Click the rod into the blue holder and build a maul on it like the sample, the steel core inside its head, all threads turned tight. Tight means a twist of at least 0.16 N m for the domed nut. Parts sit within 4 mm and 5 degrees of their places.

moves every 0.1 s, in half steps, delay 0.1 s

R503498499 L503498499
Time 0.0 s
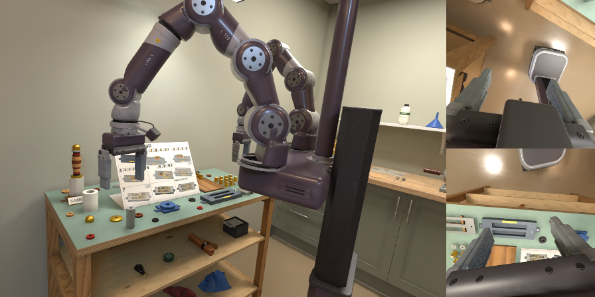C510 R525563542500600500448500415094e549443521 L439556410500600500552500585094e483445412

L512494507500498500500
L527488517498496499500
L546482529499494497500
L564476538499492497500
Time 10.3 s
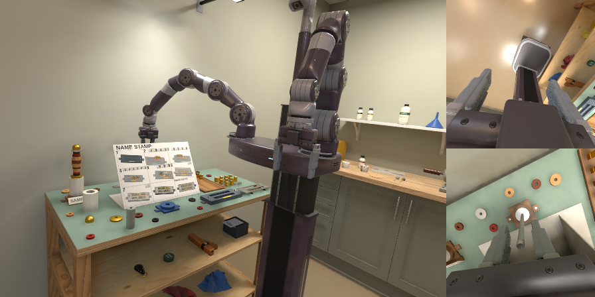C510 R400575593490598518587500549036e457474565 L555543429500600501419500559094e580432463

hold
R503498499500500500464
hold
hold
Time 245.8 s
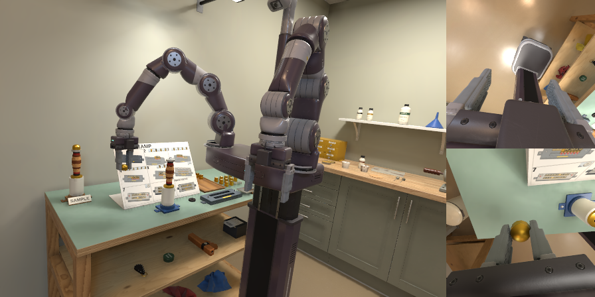C510 R406572500500600497564503577031e450460512 L533555409501600501418500557094e557444444

R573440550503468508500
R583456553504470505500e584450526
R591470550505474503500e578460523
R595484548505478498500 Le501502503
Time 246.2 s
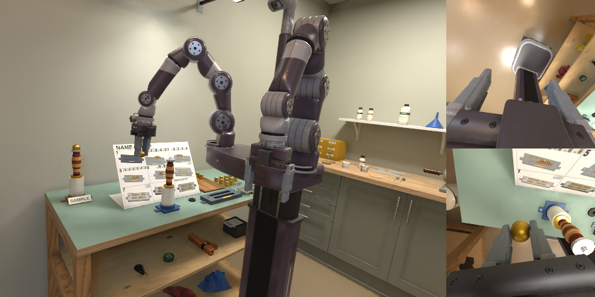C510 R421560510493600497545506589031e468448518 L533555409501600501418500557094e557444444

R597494542506482494500e566482517
R592502535504486493500e551486511 Le500502500
R583506528503488490500
R567508519503492490500
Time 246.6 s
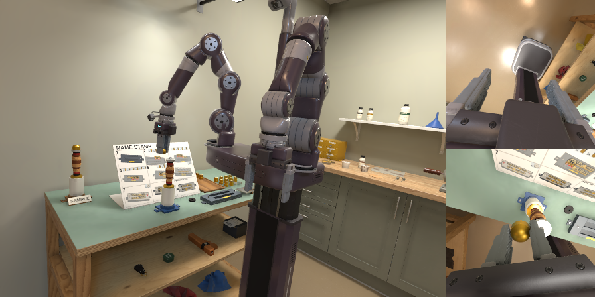C510 R440558519495600499532503595031e483443521 L533555409500600501418500557094e557443444

R547506514502496492500
R526502507500498496500
hold
hold
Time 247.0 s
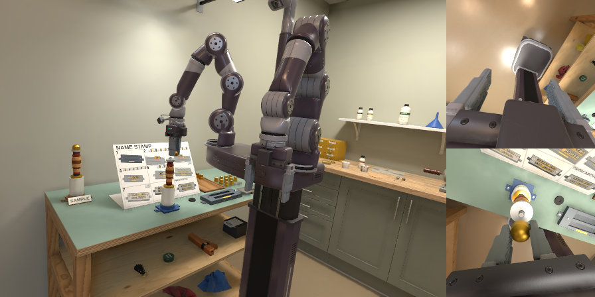C510 R451559522500600500529500596031e487442522 L533555409500600501418500557094e557443444

hold
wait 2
R500500500
hold
hold
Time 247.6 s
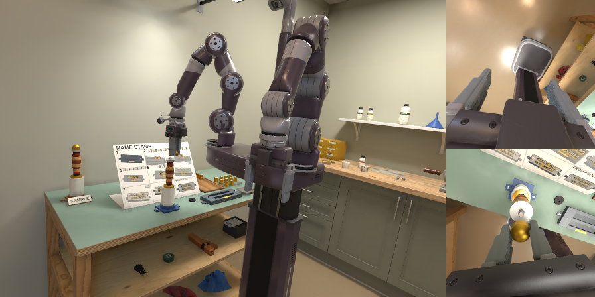C510 R451560522500600500529500596031e487442522 L533555409500600501418500557094e557443444

R500498500
hold
R498498499
R490500506
R483500511
R480502512
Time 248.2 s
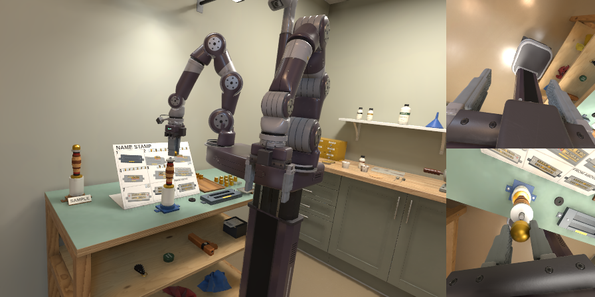C510 R449560523500600500529500596031e486443522 L533555409500600501418500557094e557443444

R483502511
R492504507
R496506503
R500508500
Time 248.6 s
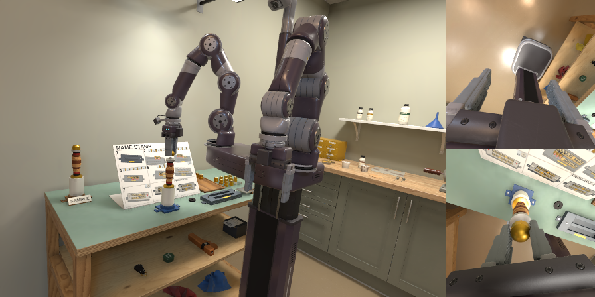C510 R446561525500600500529500596031e482443523 L533555409500600501418500557094e557443444

R503508499
R503508499
R500506500500508500500
R500502500500546500500
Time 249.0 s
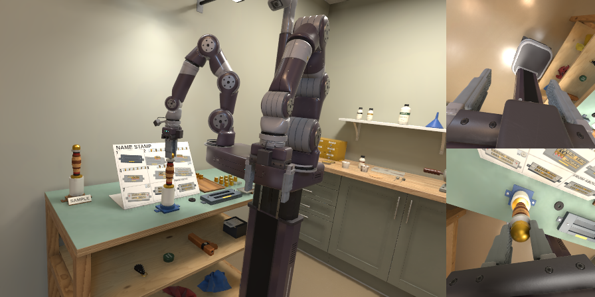C510 R446563525500600500529500596031e480444523 L533555409500600501418500557094e557443444

R500500500500586500500
R500500500500608500500
R500500500502612501500
R500500500502612501500
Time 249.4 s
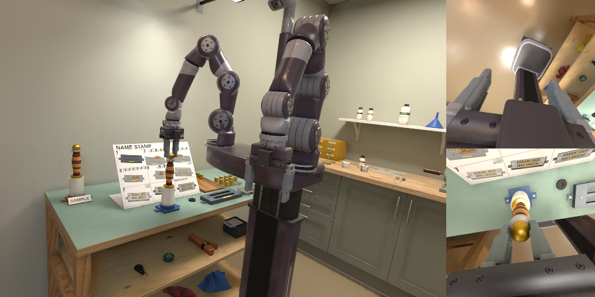C510 R446563525500600500579500561031e480444523 L533555409500600501418500557094e557443444

R500500500500612500500
R500500500500612500500
R500500500500612500500
R500500500500612500500
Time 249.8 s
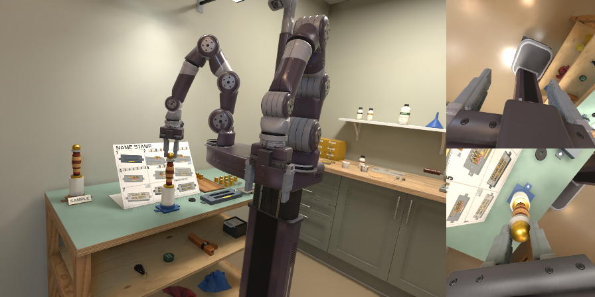C510 R446563525500600500599500484031e480444523 L533555409500600501418500557094e557443444

R500500500500612500500
R500500500500612500500
R500500500500612500500
R500500500500612500500
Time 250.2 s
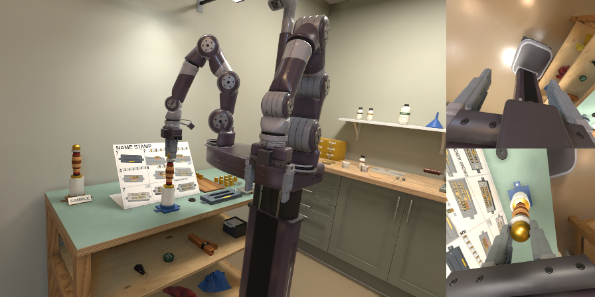C510 R446563525500600500556500417031e480444523 L533555409500600501418500557094e557443444

R500500500501612498500
R500500500501612498500
R500500500500612500500
R500500500500610500500
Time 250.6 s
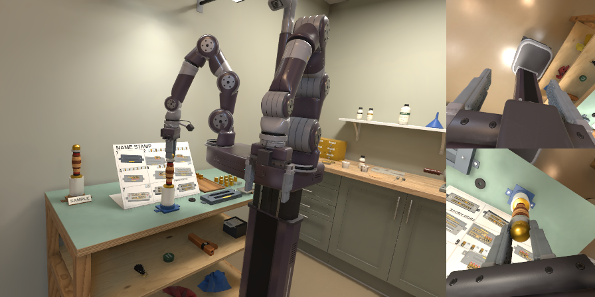C510 R446563525500600500477500403031e479444523 L533555409500600501418500557094e557443444

R500500500500612500500
R500500500502612501500
R500500500502610501500
R500500500500610500500
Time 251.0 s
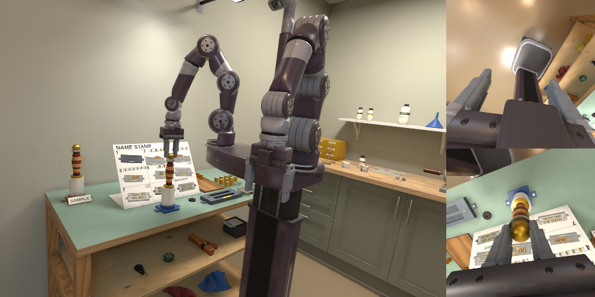C510 R446563525500600500413500450031e479444523 L533555409500600501418500557094e557443444

R500500500500612500500
R501500498500612500500
R500500500500612500500
R500500500500612500500
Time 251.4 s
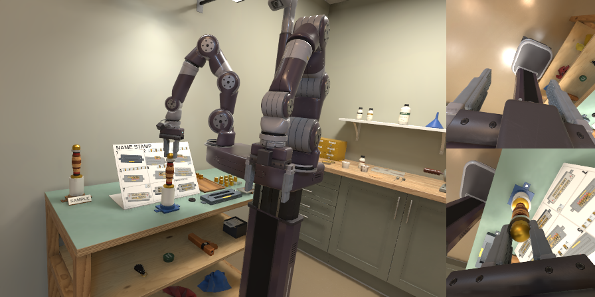C510 R446563525500600500404500529031e479444523 L533555409500600501418500557094e557443444

R500500500501612498500
R500500500501612498500
R500500500500604500500
R500500500500566500500
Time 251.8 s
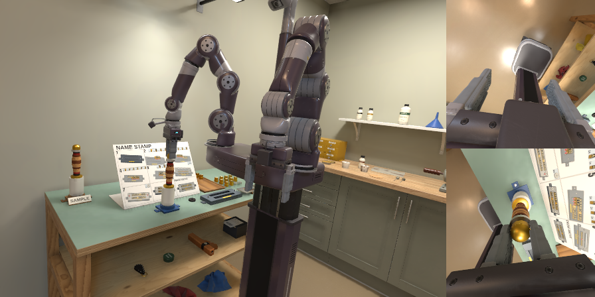C510 R446563525500600500456500590031e479444523 L533555409500600501418500557094e557443444

R500500500500524500500
hold
hold
R500500500500500500511
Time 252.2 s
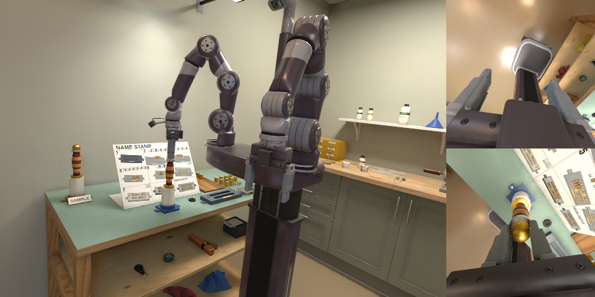C510 R446563525500600500474500597031e479444523 L533555409500600501418500557094e557443444

hold
hold
hold
R501498498500492500500
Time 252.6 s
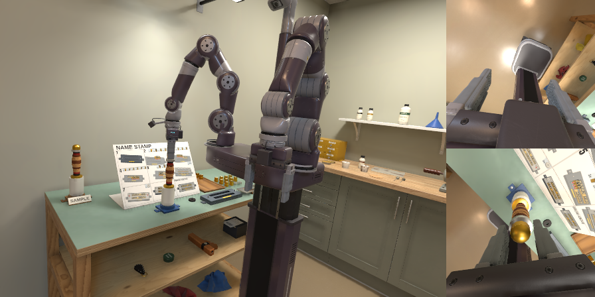C510 R446563525500600500474500597042e479445523 L533555409500600501418500557094e557443444

R503498499500454500500
R502498501500414500500
R500500500500394500500
R500500500498390499500
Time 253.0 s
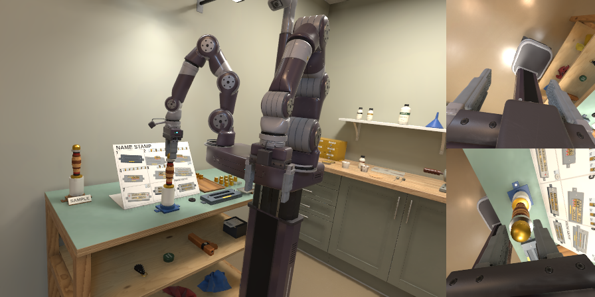C510 R446563525500600500437500578042e479444523 L533555409500600501418500557094e557443444

R502500501498388499500
R502498501500388500500
R500498500500388500500
R501498498498388499500
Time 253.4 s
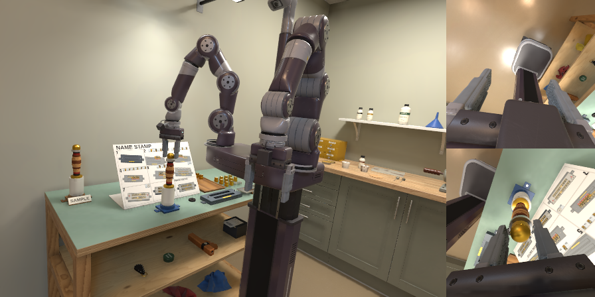C510 R446563525500600500400500507042e479445523 L533555409500600501418500557094e557443444

R500498500498390499500
R502500501499390502500
R502500501499388502500
R502498501500388500500
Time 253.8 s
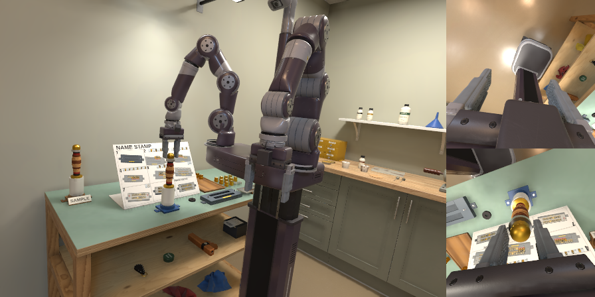C510 R446563525500600500426500432042e479445523 L533555409500600501418500557094e557443444

R500498500500390500500
R500498500500390500500
R500500500500388500500
R500500500500390500500
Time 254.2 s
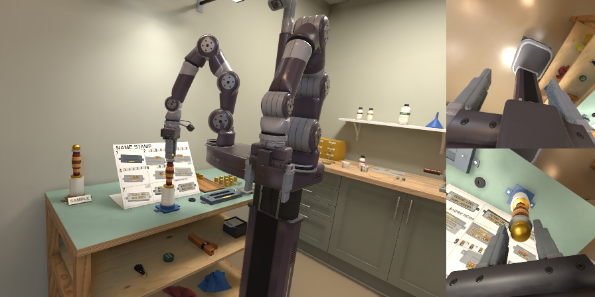C510 R446563525500600500499500400042e479445523 L533555409500600501418500557094e557443444

R503500499500390500500
R503498499500390500500
R502498501500390500500
R500498500500388500500
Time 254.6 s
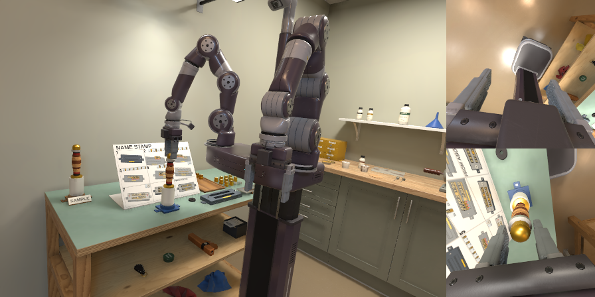C510 R446563525500600500572500430042e479445523 L533555409500600501418500557094e557443444

R500498500500390500500
R500498500500388500500
R502500501500390500500
R502500501500388500500
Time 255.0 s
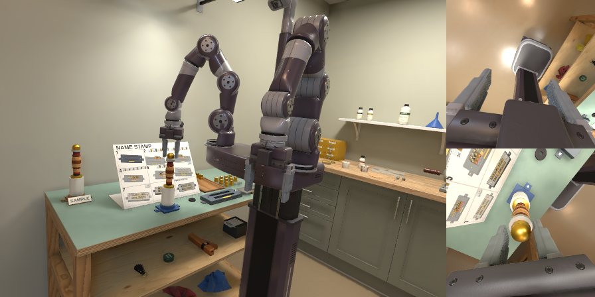C510 R446563525500600500600500504042e479444523 L533555409500600501418500557094e557443444

R500498500500388500500
R500498500499390502500
R500498500499390502500
R502500501500396500500
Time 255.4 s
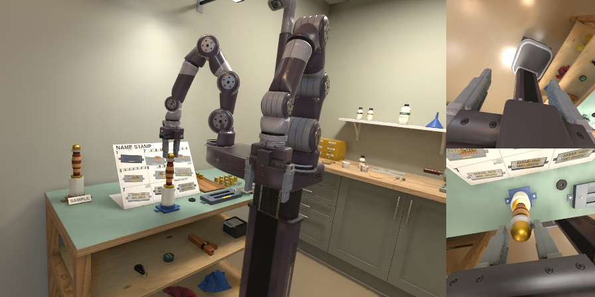C510 R446563525500600500565500576042e479444523 L533555409500600501418500557094e557443444

R503500499500434500500
R501498498500476500500
R500498500
R500498500500500500460
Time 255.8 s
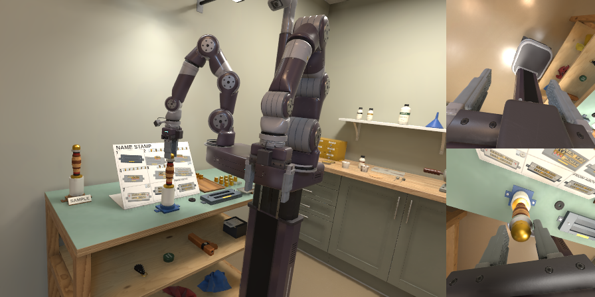C510 R446563525500600500531500595042e480444523 L533555409500600501418500557094e557443444

R502500501500500500460
R500500500500500500490
R500500500500500500490
R500500500500508500490
R500500500500546500500
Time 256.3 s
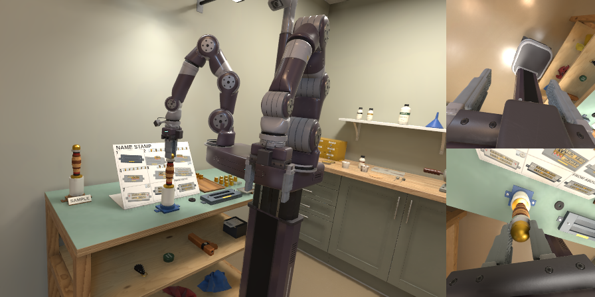C510 R446563525500600500531500595030e479444523 L533555409500600501418500557094e557443444

R500500500500588500500
R500500500500608500500
R500500500500610500500
R500500500500612500500
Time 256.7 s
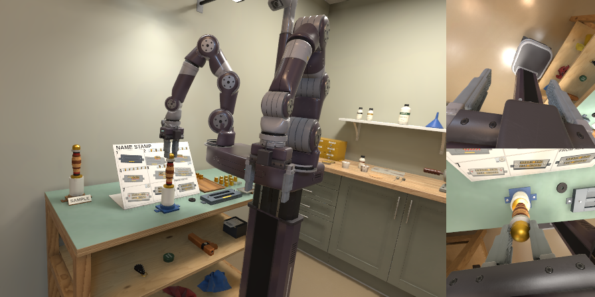C510 R446563525500600500575500567030e479444523 L533555409500600501418500557094e557443444

R500500500500612500500
R500500500500612500500
R500500500500612500500
R500500500500612500500
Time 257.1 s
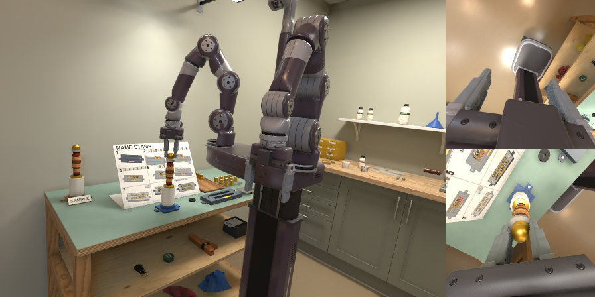C510 R446563525500600500600500491030e479445523 L533555409500600501418500557094e557443444

R500500500500614500500
R500500500501612498500
R500500500501612498500
R500500500500610500500
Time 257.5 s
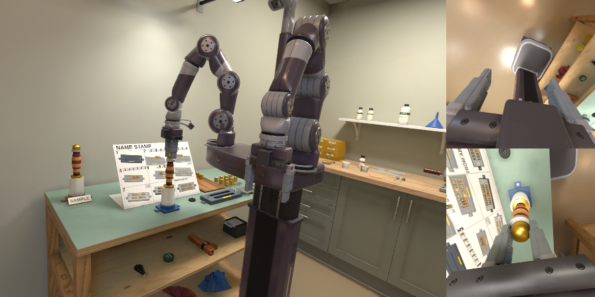C510 R446563525500600500561500420030e479445523 L533555409500600501418500557094e557443444

R500500500500614500500
R500500500502614501500
R500500500502612501500
R500500500500612500500
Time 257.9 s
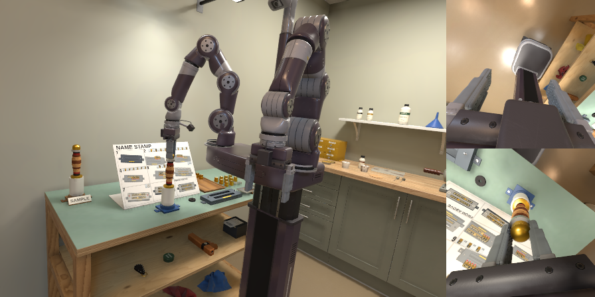C510 R446563525500600500483500401030e479445523 L533555409500600501418500557094e557443444

R500500500500612500500
R500500500500612500500
R500500500500610500500
R500500500501612498500
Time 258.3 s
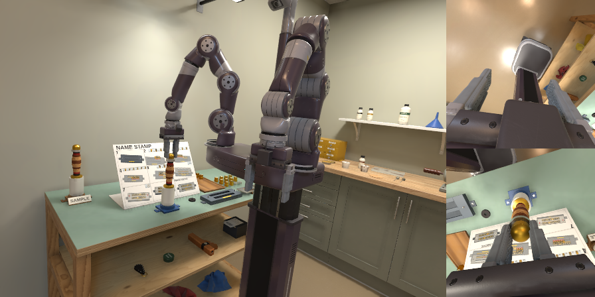C510 R446563525500600500416500445030e479445523 L533555409500600501418500557094e557443444

R500500500501612498500
R500500500500612500500
R500500500500612500500
R500500500500614500500
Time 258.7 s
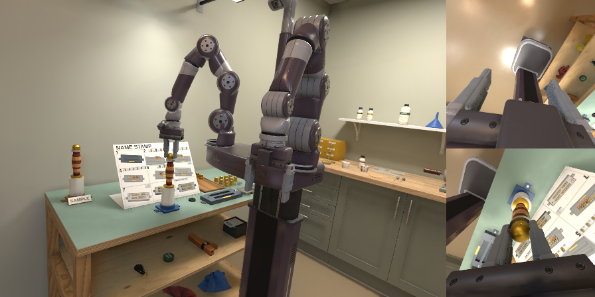C510 R446563525500600500403500524030e479445523 L533555409500600501418500557094e557443444

R500500500500612500500
R500500500501612498500
R500500500501604498500
R500500500500566500500
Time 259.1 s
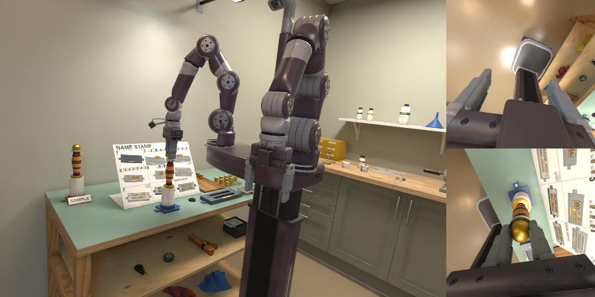C510 R446563525500600500452500588030e479445523 L533555409500600501418500557094e557443444

hold
R500500500500504500500
hold
hold
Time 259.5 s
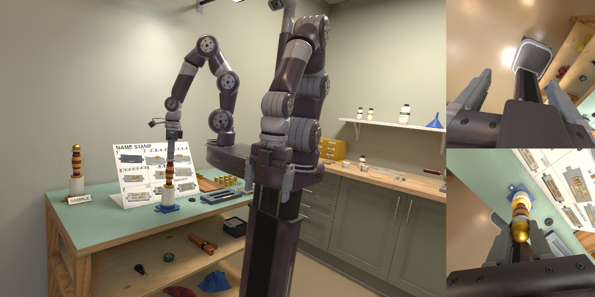C510 R446564525500600500479500598030e479445523 L533555409500600501418500557094e557443444

R500500500500500500512
hold
hold
hold
R503498499500492500500
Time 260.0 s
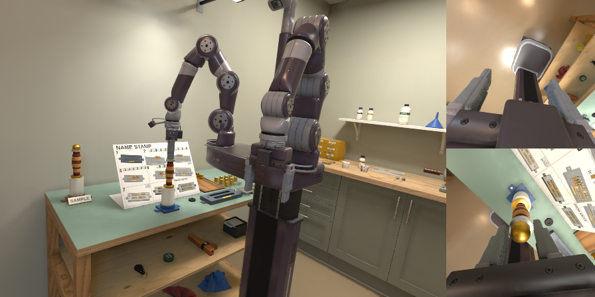C510 R446564525500600500480500598042e479445523 L533555409500600501418500557094e557443444

R503498499500454500500
R502498501500414500500
R500498500499392502500
R500500500499388502500
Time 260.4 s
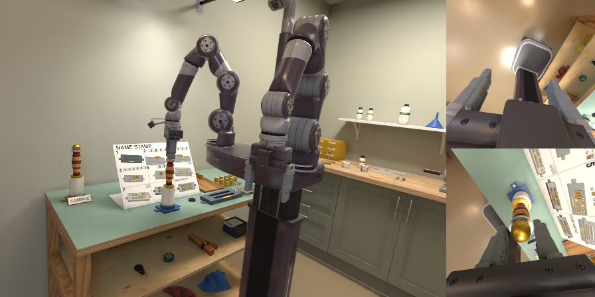C510 R446564525500600500449500586042e479445523 L533555409500600501418500557094e557443444

R502500501500388500500
R502498501500388500500
R500498500498388499500
R501498498498388499500
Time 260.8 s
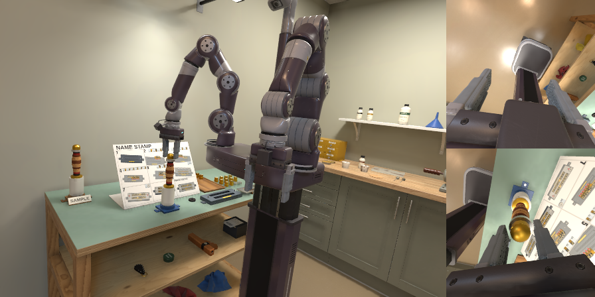C510 R446564525500600500402500522042e479445523 L533555409500600501418500557094e557443444

R501500498500390500500
R502500501500388500500
R502498501500388500500
R500498500500388500500
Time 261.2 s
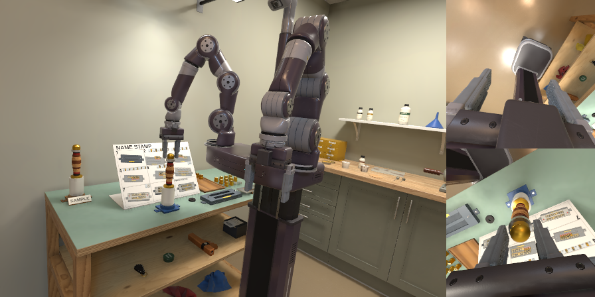C510 R446564525500600500418500443042e479445523 L533555409500600501418500557094e557443444

R500500500500388500500
R502500501500390500500
R502498501500388500500
R500498500500388500500
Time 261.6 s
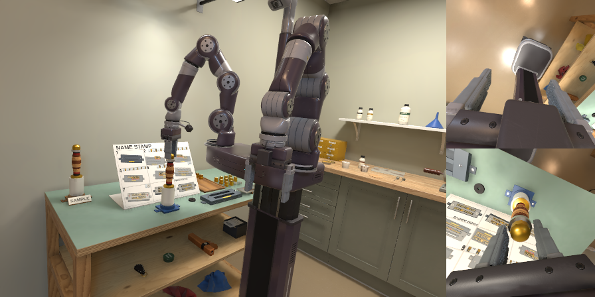C510 R446564525500600500485500401042e479445523 L533555409500600501418500557094e557443444

R500500500498388499500
R502500501500388500500
R502498501500388500500
R501498498500388500500
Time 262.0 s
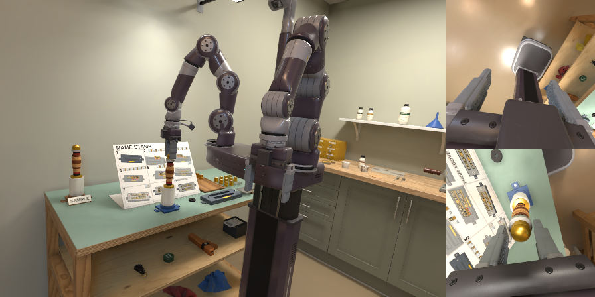C510 R446564525500600500562500422042e479445523 L533555409500600501418500557094e557443444

R500498500500390500500
R500500500500390500500
R502500501500388500500
R502498501500388500500
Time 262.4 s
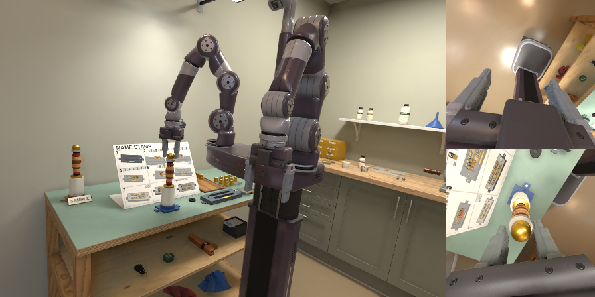C510 R446564525500600500600500493042e479445523 L533555409500600501418500557094e557443444

R502498501500388500500
R500498500500388500500
R500500500497388501500
R500500500497394501500
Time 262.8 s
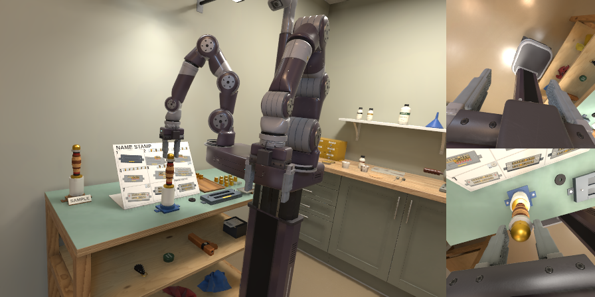C510 R446563525500600501574500568042e479445523 L533555409500600501418500557094e557443444

R502498501500434500500
R501498498500476500500
R501498498500496500500
R500500500500500500460
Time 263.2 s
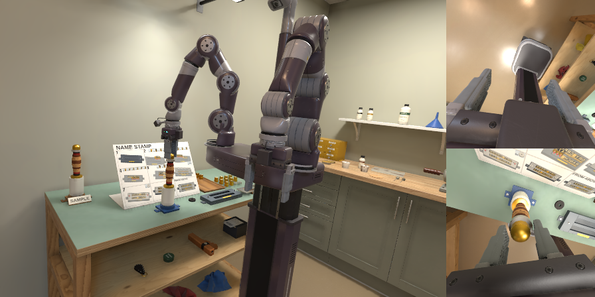C510 R446563525500600500531500595042e479445523 L533555409500600501418500557094e557443444

R502500501500500500460
R502500501500502500464
hold
R501498498500508500500
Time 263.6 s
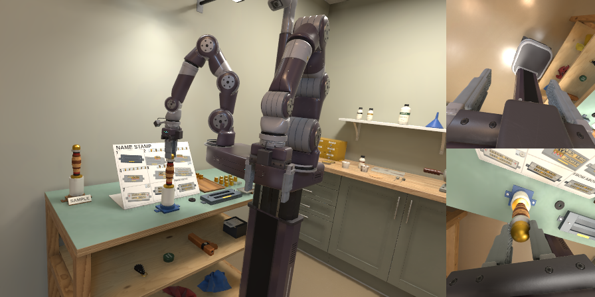C510 R446563525500600500532500595030e479445523 L533555409500600501418500557094e557443444

R501498498500546500500
R500500500500586500500
R500500500502608501500
R501500498502612501500
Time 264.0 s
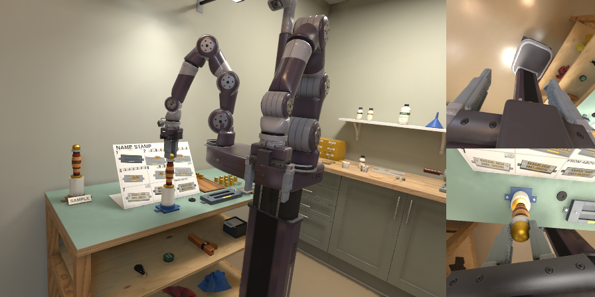C510 R446564525500600500560500580030e479445523 L533555409500600501418500557094e557443444

R501500498500612500500
R500500500500612500500
R501500498500612500500
R501500498500612500500
